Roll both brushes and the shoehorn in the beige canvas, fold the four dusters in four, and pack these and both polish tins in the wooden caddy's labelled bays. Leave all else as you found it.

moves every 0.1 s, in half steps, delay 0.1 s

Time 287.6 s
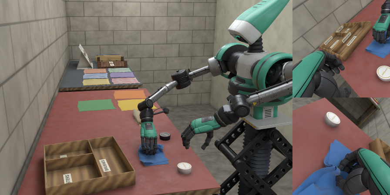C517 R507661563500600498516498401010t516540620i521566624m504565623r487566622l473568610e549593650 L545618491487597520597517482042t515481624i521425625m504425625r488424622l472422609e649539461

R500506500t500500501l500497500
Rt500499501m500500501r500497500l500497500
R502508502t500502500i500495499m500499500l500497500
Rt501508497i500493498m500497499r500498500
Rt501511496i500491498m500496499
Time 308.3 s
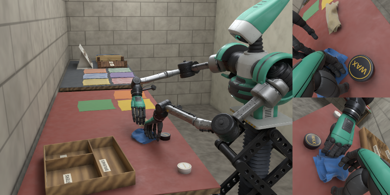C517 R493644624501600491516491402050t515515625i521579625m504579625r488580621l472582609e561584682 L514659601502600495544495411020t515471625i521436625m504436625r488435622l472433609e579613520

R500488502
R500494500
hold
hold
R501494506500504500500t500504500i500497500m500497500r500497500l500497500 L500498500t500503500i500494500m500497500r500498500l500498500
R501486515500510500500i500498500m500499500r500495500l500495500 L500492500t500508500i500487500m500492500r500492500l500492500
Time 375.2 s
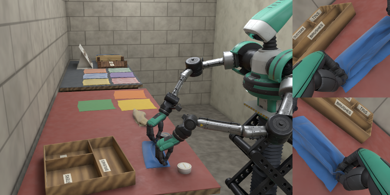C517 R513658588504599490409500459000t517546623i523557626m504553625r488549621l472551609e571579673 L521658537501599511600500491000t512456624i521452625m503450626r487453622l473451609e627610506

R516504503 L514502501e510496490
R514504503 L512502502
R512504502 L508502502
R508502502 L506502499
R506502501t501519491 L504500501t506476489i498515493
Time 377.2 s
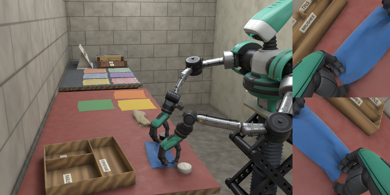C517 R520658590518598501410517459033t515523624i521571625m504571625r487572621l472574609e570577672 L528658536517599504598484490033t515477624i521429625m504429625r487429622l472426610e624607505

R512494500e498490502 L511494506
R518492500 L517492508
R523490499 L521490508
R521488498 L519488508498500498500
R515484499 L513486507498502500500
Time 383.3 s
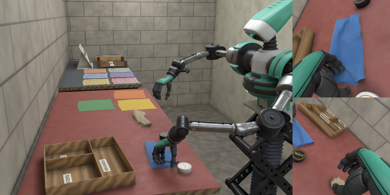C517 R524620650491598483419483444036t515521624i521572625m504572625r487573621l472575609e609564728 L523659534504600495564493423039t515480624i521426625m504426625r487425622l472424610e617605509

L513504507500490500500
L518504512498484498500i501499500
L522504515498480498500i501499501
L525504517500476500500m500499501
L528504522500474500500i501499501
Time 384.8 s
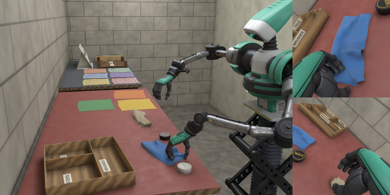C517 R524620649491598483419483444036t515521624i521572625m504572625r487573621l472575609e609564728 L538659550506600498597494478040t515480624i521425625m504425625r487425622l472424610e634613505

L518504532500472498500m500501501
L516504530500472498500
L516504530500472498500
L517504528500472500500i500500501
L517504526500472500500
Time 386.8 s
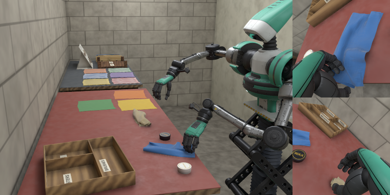C517 R524620649491598483419483444036t515521624i521572625m504572625r487573621l472575609e609564728 L556659572505600504579494560039t515480624i521426625m504426625r487425622l472424610e636629528

L522502504500492498500
L518502504
L512502502500496500500
L506502501
Li500499501
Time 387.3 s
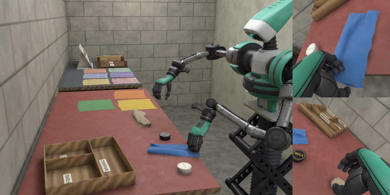C517 R524620649491598483419483444036t515521624i521572625m504572625r487573621l472575609e609564728 L561659572505600504576494565039t515480624i521426625m504426625r487425622l472424610e638630528

L502502500500500498500
hold
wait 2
L504500501499504504500t500505500i500494500m500494500r500495500l500494500
L508498502496510509500t500508500i500490499m500490500r500492500l500493500
L510496502495514513500i500490499m500490500l500494500
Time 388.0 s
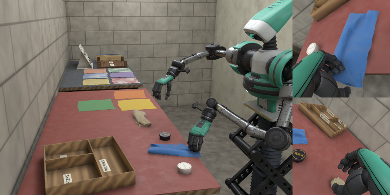C517 R524620650491598483419483444036t515521624i521572625m504572625r487573621l472575609e609564728 L561659573503600503577496563045t515483624i521423626m504423625r487423622l472420610e639630527

L510496502495514515500i500496500m500496500r500497500
L508496502494516517500i500500501m500501500
L508498500494518517500i500502500
L507504497494518519500i500502500
L505506497494520521500
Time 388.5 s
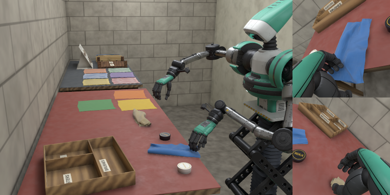C517 R524620649491598483419483444036t515521624i521572625m504572625r487573621l472575609e609564728 L563658573488599499585512551056t515488624i521418625m504418625r487418622l472416610e646628519

L505508497494522521500
L503506495493522523500
L502508492493520523500
L501508494493522523500e520474463
L501508494491522523500
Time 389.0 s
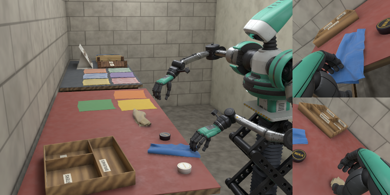C517 R524620649491598483419483444036t515521624i521572625m504572625r487573621l472575609e609563728 L563660571466594497589533532055t515488624i521418625m504418625r487418622l472416610e652622509

L502508492491522523500
L502508492494520521500
L500508492494520521500
L499508494494520519500
L499508494494518519500
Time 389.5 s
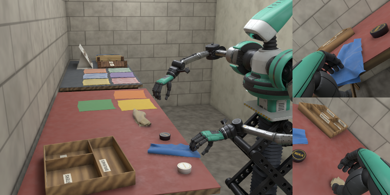C517 R524620649491598483419483444036t515521624i521572625m504572625r487573621l472575609e609563728 L562662569447585499584553511055t515488624i521418625m504418625r487418622l472416610e657617502

L497506493494516517500
L497506495495516515500
L497504495495514513500
L497504495498510512500t500497500i500502500m500503500r500502500l500501500
L495500497498506508500t501494500i500503500m500502500r500506500l500506500
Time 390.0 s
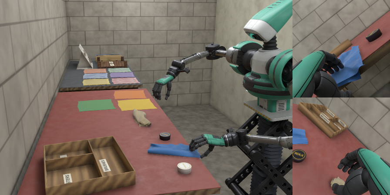C517 R524620649491598483419483444036t515521624i521572625m504572625r487573621l472575609e609563728 L561663568435576503576565497055t515488624i521418625m504418625r487418622l472416610e659614499

L490498500t500498500i500502500m500502500r500502500l500501500
L487496502t500497500i500502500m500501500r500505500l500504500
L487496502t500490499i500506499m500504499r500504500l500504500
L492494500t500496500i500505500m500505500r500503500l500503499
L496496499t500496500i500503500m500502500r500504500l500504499
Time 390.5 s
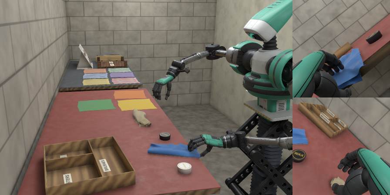C517 R524620649491598483419483444036t515521624i521572625m504572625r487573621l472575609e609563728 L558663568433574504574567495042t515480624i521424625m504422625r487425622l472423610e658615500

L498496500t501488498i500507500m500505500r500504500l500504500
L500496500t502478495i500512498m500507499r500505500l500505500
L502496500t502477493i500513497m500509498r500504500l500504500
L502496498t501483494i500511497m500508498r500505500l500505500
L500494498t500492498i500505499r500506500l500506500
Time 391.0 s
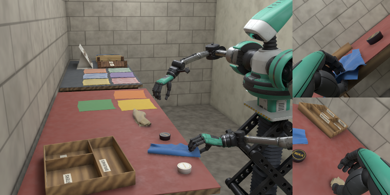C517 R524620649491598483419483444036t515521624i521572625m504572625r487573621l472575609e609563728 L558662568434575504574567495011t517461620i521438623m504432624r487431622l472429609e658614500

L500494498t499500501i500500501m500502501
Lt498505502i500496502r500504500l501504500
L500496500t498507503r500504500l501503500
L502496500t499504502i500499501m500501500l500503500
L504496501t500500501i500501500
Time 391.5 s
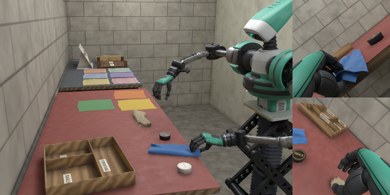C517 R524620649491598483419483444036t515521624i521572625m504572625r487573621l472575609e609563728 L559661568433574504574567495013t516464622i521438624m504435624r487438622l473436609e658614499

L504496499t500497499i500502500m500502500r500501500l500502500
Lt500495499i500503500m500502500r500502500
L502498498t500495499i500503500m500502500l500502500
L504496501m500502500
Lt500497499i500503499m500502500r500502500l500502500
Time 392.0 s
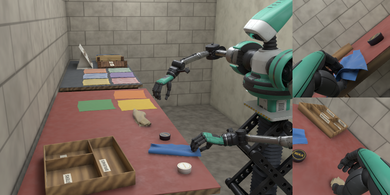C517 R524620649491598483419483444036t515521624i521572625m504572625r487573621l472575609e609563728 L559660568433574504574567495006t516460622i521441624m504438624r487441622l472439609e659613499

L502498500m500502500l500502500
Lt500498500m500502500r500502500
Li500502500
Ll500501500
Lt501497499i500503500m500502500r500501500
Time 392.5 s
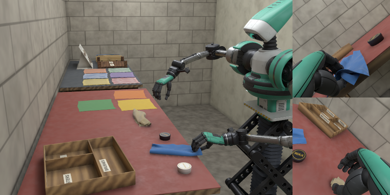C517 R524620649491598483419483444036t515521624i521572625m504572625r487573621l472575609e609563728 L560660568433574504574567495002t515459622i521442624m504440624r487443622l472441609e659613499

Lr500502500l500502500
Lt501496499i500503499
Li500503499m500502500
Lr500501500l500501500
Li499504499
Lt500495498r500501500l500501500
Lr500501500
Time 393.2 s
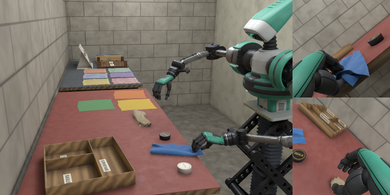C517 R524620649491598483419483444036t515521624i521572625m504572625r487573621l472575609e609563728 L560660568433574504574567495000t515458622i520443624m504443625r487446622l472444609e659613499

L500496500500500498500m500502499
L498492500
L494486499499502496500e487490491
L490480500499502494500i500504499
L489476502500502492500
L489474502500504490500
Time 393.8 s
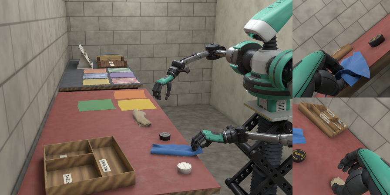C517 R524620649491598483419483444036t515521624i521572625m504572625r487573621l472575609e609563728 L558657568436577505577564495000t515458622i520443625m504443624r487446622l472444609e656611497

L486472499500504492500l500501500
L484472501500502492500r500501500
L481474502498500487500
L477474501497500483500
L475472503499500484500
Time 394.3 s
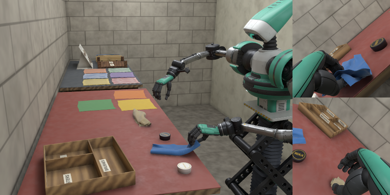C517 R524620649491598483419483444036t515521624i521572625m504572625r487573621l472575609e609563728 L554650568445583505583555492000t515458622i521444625m504443624r487447622l472445609e651608495

L471472502500500482500
L469476502498500481500
L467480501498500481500t501493498i500505498
L467482501498500479500t501495499i500504499
L469484504499500477500t501493498i500505499
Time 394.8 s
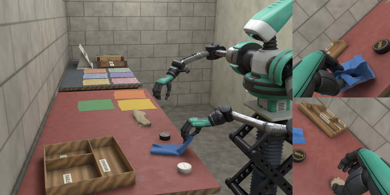C517 R524620649491598483419483444036t515521624i521572625m504572625r487573621l472575609e609563728 L547644569461592504591540491000t515458622i521444625m504443624r487447622l472445609e639606496

L469488504499500477500e451486512
L467490501499500477500t501494498m500502500l501501500e450486514
L467492501499498477500t501492498i500506498r500501500e452490517
L469494504499498477500t501493498i500505498
L469500504498500479500t501492497i499506498m500503499l500501500
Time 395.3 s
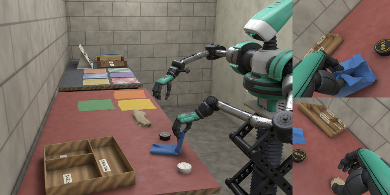C517 R524620649491598483419483444036t515521624i521572625m504572625r487573621l472575609e609563728 L539642570481598502598519491000t515458623i521444625m504443625r487448622l473446609e626603501

L469506502498500479500i499506498r500501500
L469514502498500479500
L469518502498500479500t501491497i500507498
L471522502498500479500t501493498i500506498
L471522502498500479500
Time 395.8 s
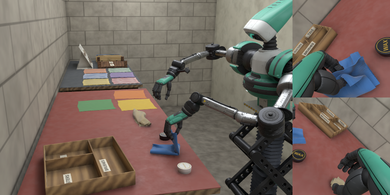C517 R524620649491598483419483444036t515521624i521572625m504572625r487573621l472575609e609563728 L531645571502600500599498490000t515458623i521444625m504444625r487449622l473447609e615602509

L471520502498500481500t501492497
L471518502499500484500t501491497i499507498l500501500
L471520502499500484500t501492497i499506498
L471520502499500484500
L473518503499498485500t501489496i500508497m501504499r500501500
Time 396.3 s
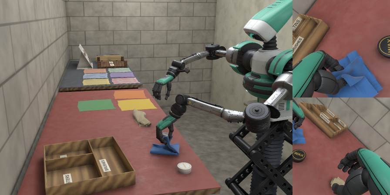C517 R524620649491598483419483444036t515521624i521572625m504572625r487573621l472575609e609563728 L523651571520598499597480490000t515458623i521444625m504444625r487449622l472447609e606601519

L477516501499498485500t502487495i500509497
L481512502498500489500t501489496i500508497
L484508501498500491500t501491497i499506498m500503499
L485508501498500491500
L487508502500500492500
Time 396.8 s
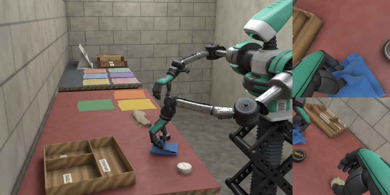C517 R524620649491598483419483444036t515521624i521572625m504572625r487573621l472575609e609563728 L518655572532595497594468491000t515459623i521444625m504444625r487450622l472448609e599598528

L487506502499500494500i500507498
L490504500499500494500
L494504501
L496502501500500498500r500501500l500501500
hold
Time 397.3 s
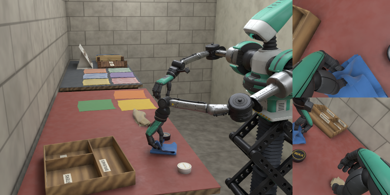C517 R524620650491598483419483444036t515521624i521572625m504572625r487573621l472575609e609563728 L516656572537593497592463491000t516459624i521445626m504445625r487450622l472448609e597596534

hold
hold
hold
L498500500500500508500t500492498i499506498r500499500l500499500
L498500500500500518500t500497499i499503499m500501499r500496500l500496500
L498498500502500521500t500506501i500496500m500495500r500492500l500490500
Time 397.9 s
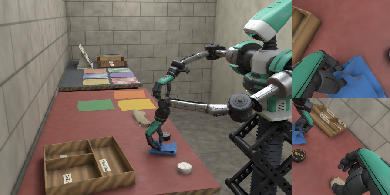C517 R524620650491598483419483444036t515521624i521572625m504572625r487573621l472575609e609563728 L515656572531595497595469491000t515459624i521444626m504444626r487449622l472447609e598598531

L498498500502500521500t500505501i500498500m500498500l499494500
L498498500501500523500t500511501i500492500m500493500r500491499l499491500
L498500502501502523500t500504500i500498500m500499500r500496500l500497500e521510469
L498498502502502521500t500507500i500494500m500494500r500493500l501493500
L498496500502500521500t500501500i500499500m500499500r500498500l501498500
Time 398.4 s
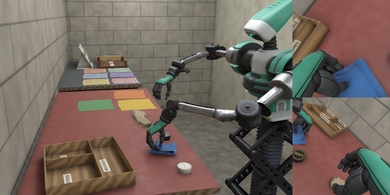C517 R524620649491598483419483444036t515521624i521572625m504572625r487573621l472575609e609563728 L513656572511599499599489490014t515468625i521439626m504439625r487439622l472437609e604601523

L498496500502500521500t500506500i500494500m500494500r500493500l501493500
L498498500502500521500t500501500i500499500m500499500r500498500l500498500
L498498500502500521500t500506500i500494500m500494500r500493500l500494500
L498496502502500519500t500501500i500499500m500499500r500499500l500499500
L496496501502500513500t500507500i500493500m500494500r500494500l500494500
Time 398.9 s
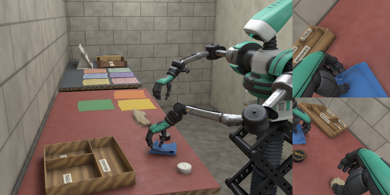C517 R524620649491598483419483444036t515521624i521572625m504572625r487573621l472575609e609563728 L512655573492600501599508490026t515474625i521433626m504432625r487431622l472430609e609604518

L494500501t500501500i500499500m500499500r500499500l500499500
L494500501t500506500i500494500m500494500r500494500l500494500
L494500501t500510500i500491500m500490500r500491500l500491500
L492500500m500491500
L490500500t500506500
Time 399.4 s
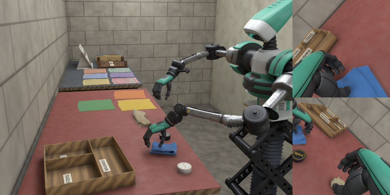C517 R524620649491598483419483444036t515521624i521572625m504572625r487573621l472575609e609563728 L510655573490599501599510490046t515484625i521422626m504422625r487422622l472420609e609605519

L485498501
L479498502
L475498503
L475498503
L479498502
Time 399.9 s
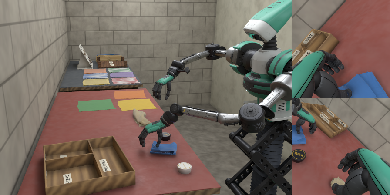C517 R524620649491598483419483444036t515521624i521572625m504572625r487573621l472575609e609563728 L504655573490599501599510490050t515486625i521421626m504421625r487420622l472419609e605603523

L484498501
L486492499
L489484502
L492476500
L492468500
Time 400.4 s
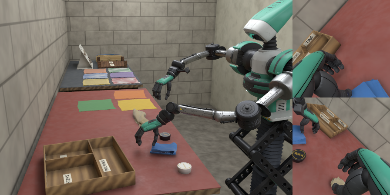C517 R524620649491598483419483444036t515521624i521572625m504572625r487573621l472575609e609563728 L500652574490599501599510490050t515486625i521421626m504421625r487420622l472419609e603602526

L494464501
L496466501
L496474499
L498480500
hold
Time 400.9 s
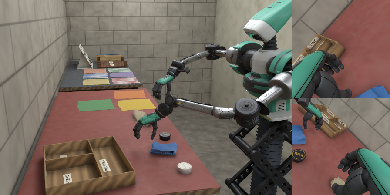C517 R524620649491598483419483444036t515521624i521572625m504572625r487573621l472575609e609563728 L499645574490599501599510490050t515486625i521421626m504421625r487420622l472419609e601599525

L500496500
Le496492497
hold
hold
R500500498t500498500i500503500m500502500r500502500l500502500 L502496498t500495500i500503500m500503500r500503500l500503500
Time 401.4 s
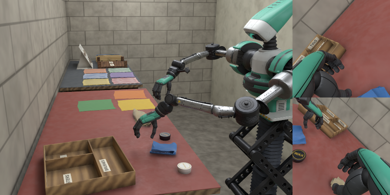C517 R524620649491598483419483444036t515521624i521572625m504572625r487573621l472575609e609563728 L499644574490599501599510490050t515486625i521421626m504421625r487420622l472419609e601598525

R501502496 L507490497i500502500m500501500r500505500l500505500
R504504491502502498500m500502500 L513484497500500498500t501487498i500506499m500503499l500504500
R505504487 L517480495t500499500i500502500m500501500
R505506485502504498500 L522476494501500496500t500492498i500506499m500503499
R506508483505504497500 L526476493499500496500t499504500i499500500m500502500
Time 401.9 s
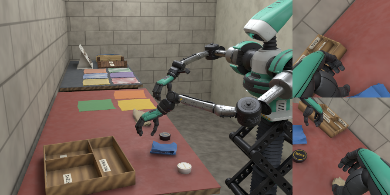C517 R524621647491598485418484446040t514520624i521575625m504574625r487575621l472577609e608563727 L503640573491600501599509490037t515477624i521426625m504424625r487425622l472423609e602597521

R506510479505504497500 L527474495499500496500t500504500i500499500
R507510477505506497500 L529476496i500498500
R507512475505506495500 L529480496501500496500
R508512473505506495500 L531486496
R508512471507506497500 L533492499499500496500
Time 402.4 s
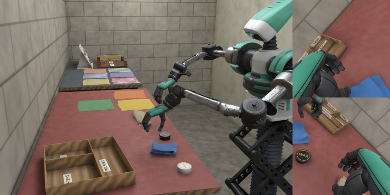C517 R526625641495599490414491449040t514519624i521575625m504574625r487575621l472577609e602563723 L511634571494600501599506490040t515481624i521426625m504426625r487425622l472423609e606597516

R508514471507506497500 L537496499499500496500
R508514471505506495500 L541496500499498496500
R508514471505506495500 L547498501501498494500
R508512471505506495500 L553498503501500494500
R510512473505506495500e472492476 L555498503499500496500
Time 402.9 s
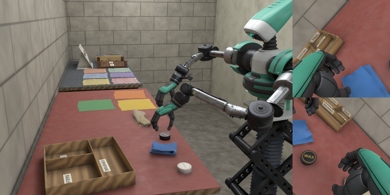C517 R528629633499600495411497454040t514519624i521575625m504574625r487575621l472577609e594564718 L523633571498600500600502491040t515481624i521426625m504426625r487425622l472423609e611598510

R509512475505506497500e474494476 L555498503499500496500e519498477
R507510475505506497500 L554498505499500494500e519496479
R507510477505506497500 L550496506e518498483
R506510481505504497500 L546500505501500496500
R505508485504504499500 L540500502501498496500
